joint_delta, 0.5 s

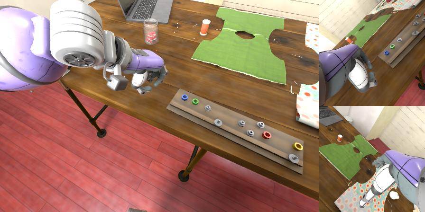R joints 151 69 -76 97 -92 96 -152, 500 -351 311, 0 0 -100, 100 0 0, 96, tips 15 -12 123, 21 106 124, 4 106 125, -13 107 122. L joints 98 56 -65 136 57 -71 42, 445 88 51, 6 -4 -100, -80 59 -7, 1, tips 18 -35 107, 19 -59 108, 6 -43 74, -10 -40 66. Torso joints 335. Base. Head 11 55. Camera 182 14 354, 56 11 -82, 20 -98 0

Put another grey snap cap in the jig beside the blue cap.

R501499501499501501500500 L536267437468434410571500t500500500i500500500m500500500r500500499 T499 B500500500
